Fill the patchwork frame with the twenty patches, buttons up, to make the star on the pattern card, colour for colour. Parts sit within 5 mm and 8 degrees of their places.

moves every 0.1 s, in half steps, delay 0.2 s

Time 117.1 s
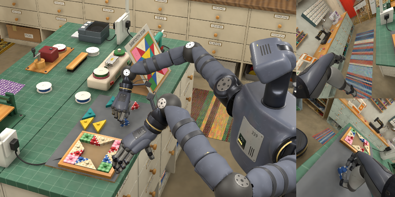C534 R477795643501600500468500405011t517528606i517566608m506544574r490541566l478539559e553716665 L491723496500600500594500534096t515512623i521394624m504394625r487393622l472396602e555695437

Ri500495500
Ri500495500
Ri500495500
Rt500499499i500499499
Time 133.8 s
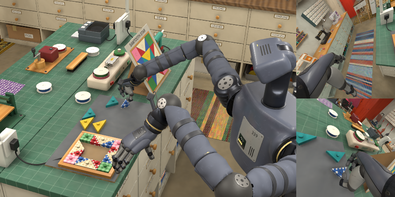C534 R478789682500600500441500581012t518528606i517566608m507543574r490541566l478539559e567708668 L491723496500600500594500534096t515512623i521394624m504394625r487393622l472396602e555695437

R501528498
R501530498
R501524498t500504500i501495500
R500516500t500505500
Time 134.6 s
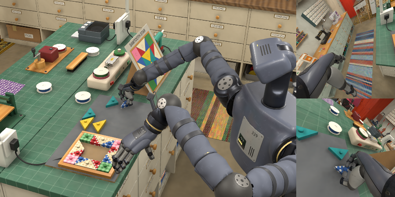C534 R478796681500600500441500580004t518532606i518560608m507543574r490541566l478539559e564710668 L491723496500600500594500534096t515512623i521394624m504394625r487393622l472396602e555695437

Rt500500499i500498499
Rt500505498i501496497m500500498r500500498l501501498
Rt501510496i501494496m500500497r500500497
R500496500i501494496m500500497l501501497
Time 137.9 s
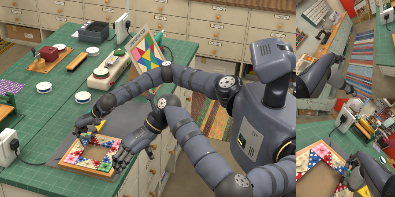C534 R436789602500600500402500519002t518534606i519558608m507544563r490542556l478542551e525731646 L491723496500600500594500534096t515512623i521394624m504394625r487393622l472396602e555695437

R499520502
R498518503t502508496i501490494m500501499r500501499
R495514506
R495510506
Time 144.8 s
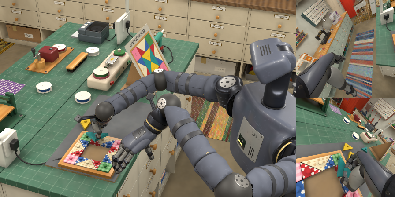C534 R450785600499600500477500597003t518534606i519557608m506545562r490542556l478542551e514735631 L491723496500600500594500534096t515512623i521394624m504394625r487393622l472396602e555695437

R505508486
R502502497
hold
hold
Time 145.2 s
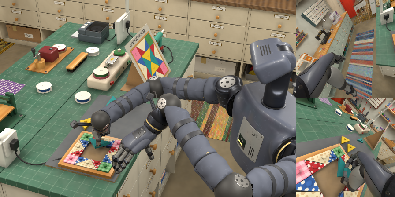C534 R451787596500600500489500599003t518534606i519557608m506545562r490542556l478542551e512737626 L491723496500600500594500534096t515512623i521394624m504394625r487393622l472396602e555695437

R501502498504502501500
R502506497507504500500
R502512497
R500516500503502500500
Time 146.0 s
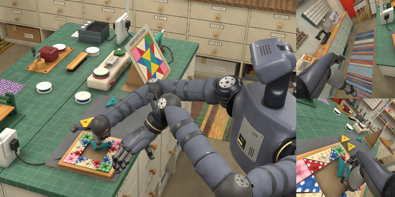C534 R451792595500600504491496599003t518534606i519557608m506545562r490542556l478542551e511739624 L491723496500600500594500534096t515512623i521394624m504394625r487393622l472396602e555695437

R502510504
R502508504
hold
hold
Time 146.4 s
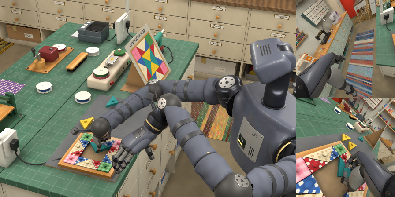C534 R452794596500600504491496599003t518534606i519557608m506545562r490542556l478542551e512740624 L491723496500600500594500534096t515512623i521394624m504394625r487393622l472396602e555695437

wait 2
Rt501506497i501493496r500501500
Rt500502499i500497499
R500500500t500499500i500501500r500499500
Rt500497500i500502500r500499500
Rt500496502i500503500
Rt500495501i500504500
hold
Rt500497500
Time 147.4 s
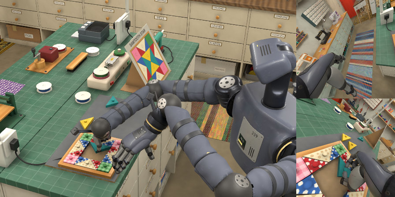C534 R452794596500600504491496599007t518531607i519560608m506545562r490542556l478542551e512740625 L491723496500600500594500534096t515512623i521394624m504394625r487393622l472396602e555695437

Rt500498499
hold
R500496500
R500484500t500502500i500502500m500499503r500499502l500499501
R500470503t500501500i499503499m500499505r500499504
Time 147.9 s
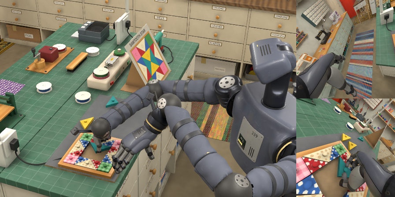C534 R452794596500600504491496599012t518527606i519563608m506545562r490542556l478542551e512740625 L491723496500600500594500534096t515512623i521394624m504394625r487393622l472396602e555695437

R499466514499506502500m500499506l501498505e499472512
R498470533499512502500m500500506r500499506l500499503e501464518
R495478561497522500500m500500506l501498506e508472526
R493488587497530500500m500499505r500500504
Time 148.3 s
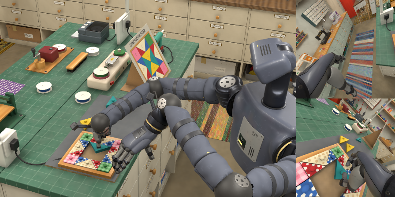C534 R451789598499600503494497600012t518528606i518565607m506544568r490541560l478540554e511737626 L491723496500600500594500534096t515512623i521394624m504394625r487393622l472396602e555695437

R491496606497536500500r500500502l501499504
R489500612497540500500m500500502r500500502
R489504609498538499500
R493508597498534499500
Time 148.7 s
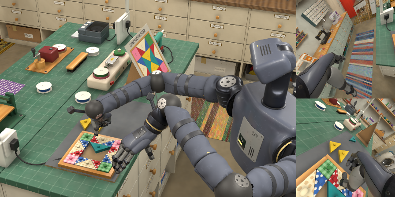C534 R449787620500600501520499598011t518528606i518566607m506543574r490540565l479539559e515733633 L491723496500600500594500534096t515512623i521394624m504394625r487393622l472396602e555695437

R496514572500526500500
R495514546500516500500
R496508522500508500500
R500502507
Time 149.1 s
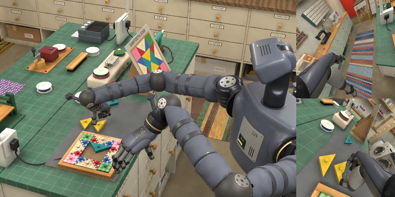C534 R448789636501600500539500592012t518528606i518566607m506544574r490540565l479539559e515734633 L491723496500600500594500534096t515512623i521394624m504394625r487393622l472396602e555695437

hold
hold
R501514498502500501500
R502528497
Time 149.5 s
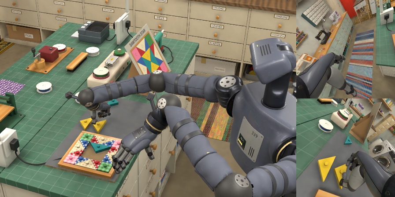C534 R448790637501600500540500592012t518528606i518566607m506544574r490540565l479539559e515734633 L491723496500600500594500534096t515512623i521394624m504394625r487393622l472396602e555695437

R502530497e501504498
R503522500t500504500i500496500
R500514500t500505500
R501508498i501495500
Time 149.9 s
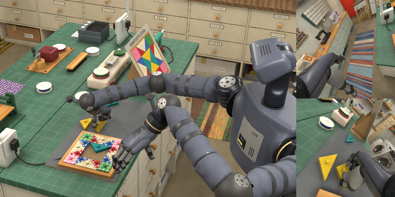C534 R448795637500600501540499592011t518529606i518565607m506544574r490540565l479539559e515735632 L491723496500600500594500534096t515512623i521394624m504394625r487393622l472396602e555695437

Ri501495500
R500500500
Rt500501500i500495500
Rt500499499i500499499
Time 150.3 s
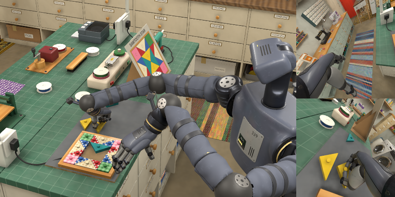C534 R448796637500600501540499592004t518533606i519559608m506544574r490540565l479539559e515735632 L491723496500600500594500534096t515512623i521394624m504394625r487393622l472396602e555695437

Rt500503498i500496498m500500497r500501498l500501498
Rt501507496i502493496r500500497
R500498500m500500497l501500497
R502480501t501509497i502492496m500500497r500500497l501500498
R501462498499498502500i501491496m500500497r500500497l501500498
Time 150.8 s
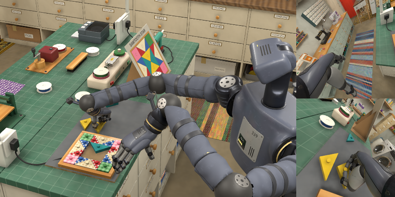C534 R448796637500600501540499592002t518534605i519558607m507544572r491540563l479540558e515735632 L491723496500600500594500534096t515512623i521394624m504394625r487393622l472396602e555695437

R499452494500490500500m500500497l500500498
R498454489500476500500m500500497r499500497l500500498
R498464479500456500500t501509496m500500497l500500498
R495480469500440500500
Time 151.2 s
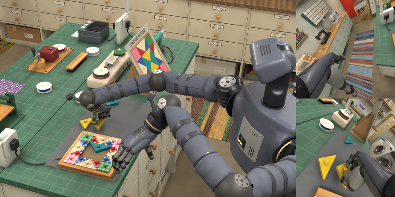C534 R448788636500600500535500594002t518534606i519558608m507544568r491540560l479540555e516732635 L491723496500600500594500534096t515512623i521394624m504394625r487393622l472396602e555695437

R495490464500428500500m500500497r500501498l500501498
R495496459500420500500
R494498458500418500500e534486538
R494500458500418500500m500501498r500501499l500501499e532484534
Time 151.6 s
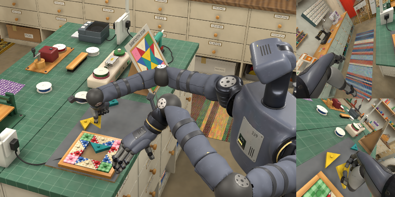C534 R447784629500600500490500599002t518534606i519558608m507544565r490540558l479540553e522730643 L491723496500600500594500534096t515512623i521394624m504394625r487393622l472396602e555695437

R494500458500418500500e532482534
R494500458500418500500
R493498460498418499500r500501499
R493498460498418499500
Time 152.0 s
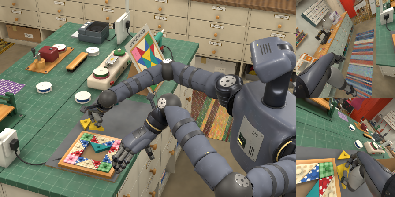C534 R445785620500600501434499576002t518534606i519558608m507545562r490541557l478541552e528727649 L491723496500600500594500534096t515512623i521394624m504394625r487393622l472396602e555695437

R493500460497418500500
R493500460499418502500
R493498460499418502500
R493498460497418500500
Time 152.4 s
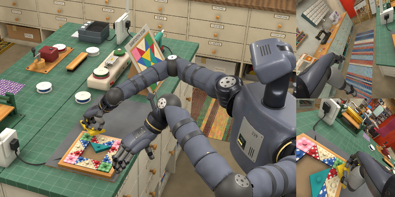C534 R444785611500600501403500525002t518534606i519558608m507545562r490542556l478542551e533726654 L491723496500600500594500534096t515512623i521394624m504394625r487393622l472396602e555695437

R493498460497418500500
R491500458498418499500
R491500458500418500500
R491502458499418502500
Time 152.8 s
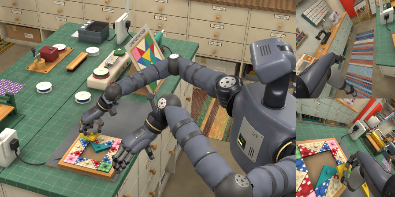C534 R443784603500600501406500465002t518534606i519558608m507545562r490542556l478542551e532726653 L491723496500600500594500534096t515512623i521394624m504394625r487393622l472396602e555695437

R493506462497422500500e462514464
R493508465498430499500
R495510474500448500500
R499514482500466500500
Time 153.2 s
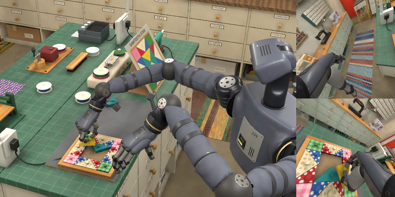C534 R441785594500600500441500419002t518534606i519558608m507545562r490542556l478542551e524729645 L491723496500600500594500534096t515512623i521394624m504394625r487393622l472396602e555695437

R500510493500482500500
hold
hold
hold
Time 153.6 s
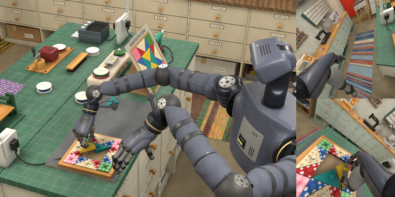C534 R441788591500600500460500408002t518534606i519558608m507545562r490542556l478542551e521731641 L491723496500600500594500534096t515512623i521394624m504394625r487393622l472396602e555695437

R498500499
R496504499
R497510500
R500514500
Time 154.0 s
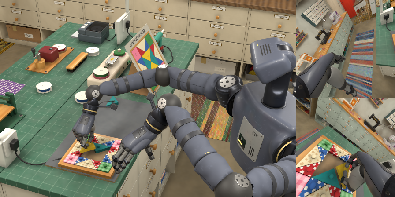C534 R440788591500600500460500408002t518534606i519558608m507545562r490542556l478542551e521732641 L491723496500600500594500534096t515512623i521394624m504394625r487393622l472396602e555695437

R500518500
R500520500
R499518502
R499514502
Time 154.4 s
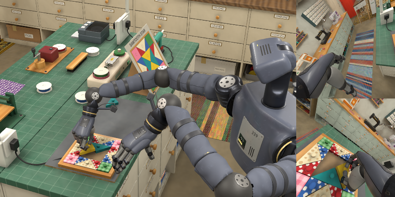C534 R440792591500600500460500408002t518534606i519558608m507545562r490542556l478542551e520733640 L491723496500600500594500534096t515512623i521394624m504394625r487393622l472396602e555695437

R499510502
R502508501
hold
hold
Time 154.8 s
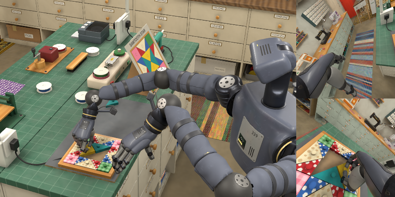C534 R440794591500600500460500408002t518534606i519558608m507545562r490542556l478542551e520734640 L491723496500600500594500534096t515512623i521394624m504394625r487393622l472396602e555695437

R500500500
hold
Rt501506497i501493496
Rt500502499i500497499
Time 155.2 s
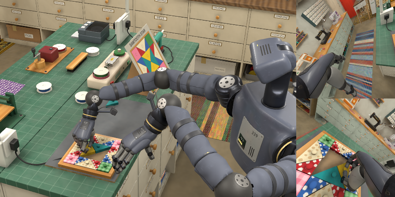C534 R440794591500600500460500408002t518534606i519558608m507545562r490542556l478542551e520734640 L491723496500600500594500534096t515512623i521394624m504394625r487393622l472396602e555695437

Rt500499500i500501500
Rt500498500i500502500
Rt500496502i500503500
Rt500495501i500504500
Rt500497500
Rt500500499i500503500m500499505r500500503l500499501
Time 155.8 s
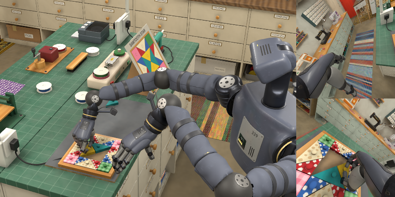C534 R440794591500600500460500408007t518531607i518560608m507545562r490542556l478542551e520734640 L491723496500600500594500534096t515512623i521394624m504394625r487393622l472396602e555695437

Rt500501499i499502499m500499506r500499504l501498505
R500498500m500501507r500498508l500499504
R500496500m500500506l500499503
R500482500m500500505l500500502
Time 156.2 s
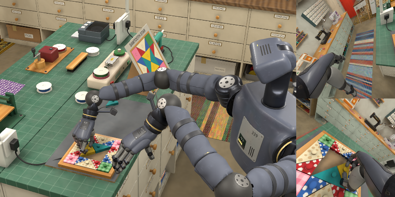C534 R440794591500600500460500408009t518530606i518564608m507544567r490542559l479540554e520734640 L491723496500600500594500534096t515512623i521394624m504394625r487393622l472396602e555695437

R500468503t500498500i500502500m500499504r500500502
R505462516502508501500r500500502l500500502
R509464534500520500500
R515472564500538500500l500500502
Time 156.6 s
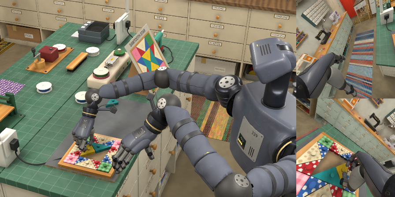C534 R440790592500600500459500409011t518529606i518565608m507544573r490540565l478540557e521732642 L491723496500600500594500534096t515512623i521394624m504394625r487393622l472396602e555695437

R520484590500552500500l501499502
R527492607499564502500
R530496617499568502500
R530498620500570500500
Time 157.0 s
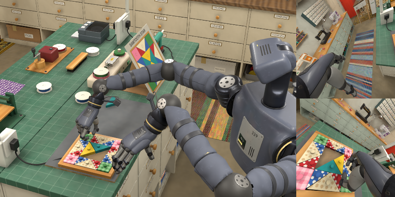C534 R443785607500600501434500425012t518528606i518566608m507544574r490540566l479539559e534726654 L491723496500600500594500534096t515512623i521394624m504394625r487393622l472396602e555695437

R528498620500572500500
R528498620500572500500
R530500620498572499500
R530500620500572500500
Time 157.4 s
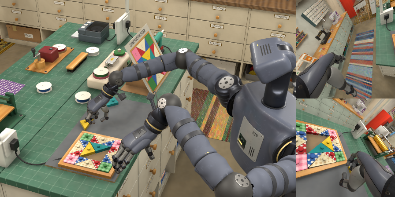C534 R449785633499600501405500469012t518528606i518566608m507544574r490540566l479539560e549719663 L491723496500600500594500534096t515512623i521394624m504394625r487393622l472396602e555695437

R528500620500570500500
R528500620500570500500e527488510
R528504620500572500500e518494506
R526508612500568500500e508500503
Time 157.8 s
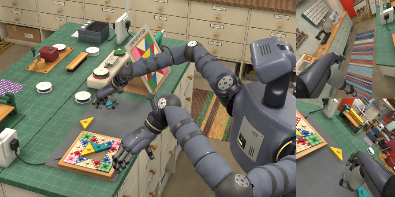C534 R455785659500600500402500520012t518528606i518566608m507544574r490540566l479539560e557714666 L491723496500600500594500534096t515512623i521394624m504394625r487393622l472396602e555695437

R523514600500560500500
R517518575500544500500
R511522548501530498500
R506516522
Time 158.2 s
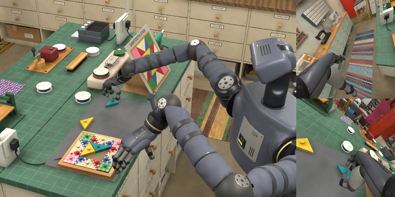C534 R460787681499600500421500562012t518528606i518566608m507544574r490540566l479539560e557714666 L491723496500600500594500534096t515512623i521394624m504394625r487393622l472396602e555695437

R501504506502504501500
R500498500
hold
R500502500
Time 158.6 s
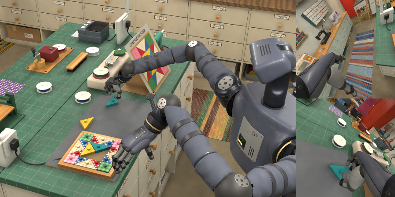C534 R461789686499600500428499569012t518528606i518566608m507544574r490540566l479539560e556715666 L491723496500600500594500534096t515512623i521394624m504394625r487393622l472396602e555695437

R498516499
R501528498
R501530498501500498500
R500524500t500504500i500496500
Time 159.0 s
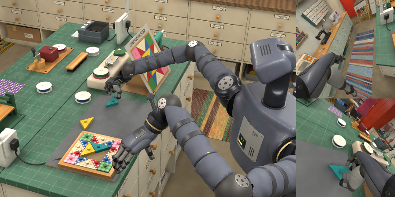C534 R461791686499600500427499569012t518528606i518566608m507544574r490540566l479539560e556715666 L491723496500600500594500534096t515512623i521394624m504394625r487393622l472396602e555695437

R500514500t500505500
R500506500i501495500
R500502500i501495500
Ri501495500
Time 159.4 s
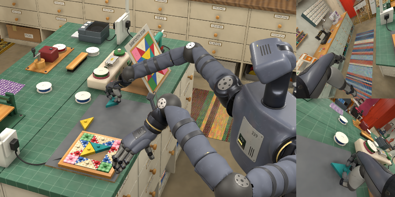C534 R461796686500600501428500569007t518531606i518563608m507544574r490540566l479539560e554716665 L491723496500600500594500534096t515512623i521394624m504394625r487393622l472396602e555695437

Rt500501500i500495500
Rt500498500i500499500
Rt500502498i500497498m500500499r500500499l500501499
Rt500506496i501494496m500500497r500500497l500500497
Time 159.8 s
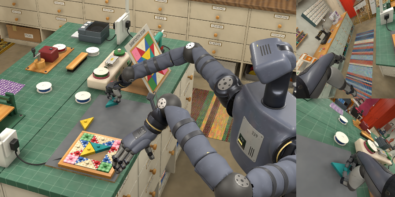C534 R461796686500600501427499569004t518532607i518559608m507544574r490540566l479539560e554716665 L491723496500600500594500534096t515512623i521394624m504394625r487393622l472396602e555695437

R501498498t501509496i502493496l501500497
R501480498t501507497m500500497r500500497l501500497
R500460497t501508497i502491496m500500497r500500497l501501497
R498450483500492500500m500500497
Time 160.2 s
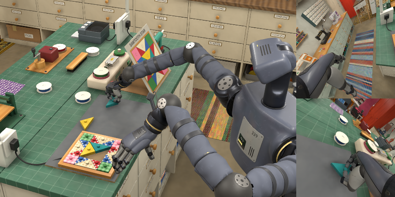C534 R461795686500600501427500569002t518534605i519558607m507544571r490540563l479539557e555716665 L491723496500600500594500534096t515512623i521394624m504394625r487393622l472396602e555695437

R494452461500482500500m500500497r500500497l500500498
R488464429498470499500t501508496m500500497r500500497l500500498
R484478401498458499500
R481490381500448500500m500500497r499501498l500501498
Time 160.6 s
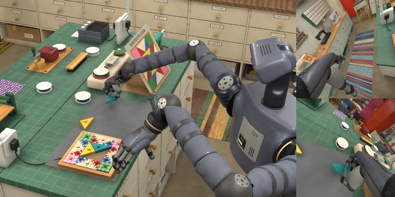C534 R460785678500600500420500559002t518534606i520558608m507544567r491540560l479540554e558714666 L491723496500600500594500534096t515512623i521394624m504394625r487393622l472396602e555695437

R478494372500444500500
R477498366498442499500
R477500366498442499500m500501498r500501498l500501499
R479502367499442502500
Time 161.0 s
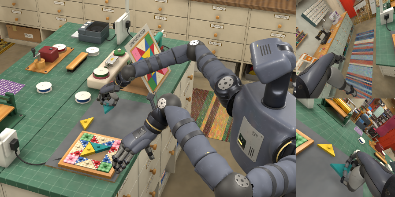C534 R456784651500600501403500523002t518534606i520558608m507544564r490541558l479541552e555715665 L491723496500600500594500534096t515512623i521394624m504394625r487393622l472396602e555695437

R479500367499442502500
R479500367500442500500
R477500366500442500500i500491495r500502499
R477502366498442499500e436526465
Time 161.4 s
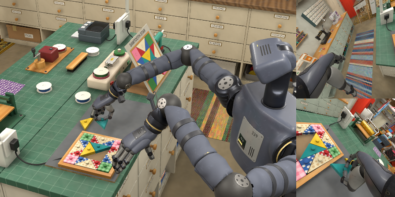C534 R452784626500600501401500486002t518534606i520558608m507545563r490541556l478541551e549719663 L491723496500600500594500534096t515512623i521394624m504394625r487393622l472396602e555695437

R478504369498442499500
R479504377500446500500
R484512391500452500500
R486512418499464502500
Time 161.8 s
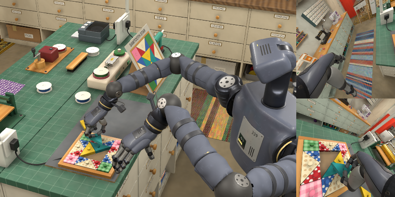C534 R447785595501600501418501442002t518534606i518558608m507545563r490543556l478541551e532726653 L491723496500600500594500534096t515512623i521394624m504394625r487393622l472396602e555695437

R492514447499476502500
R498510476500488500500
R500504493
hold
